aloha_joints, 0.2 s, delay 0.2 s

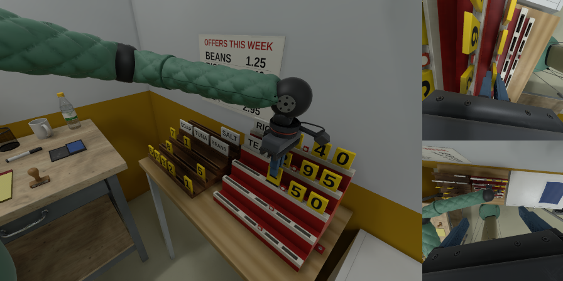R joints 136 48 -108 108 -57 98 -123, 654 -231 678, 0 0 -100, 0 -100 0, 110. L joints 74 11 -94 100 72 -86 -17, 633 -195 121, 0 0 -100, -95 30 0, 7. Torso joints 890. Camera 199 -256 474, 72 45 -53, 51 -86 -3
[1.284, 0.185, -1.636, 1.737, 1.263, -1.502, -0.304, 0.06, 2.376, 0.843, -1.884, 1.889, -0.991, 1.703, -2.141, 1.00, 0.890]

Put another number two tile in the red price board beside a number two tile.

[1.277, 0.185, -1.641, 1.733, 1.256, -1.496, -0.306, 0.00, 2.376, 0.842, -1.884, 1.889, -0.991, 1.703, -2.141, 1.00, 0.890]
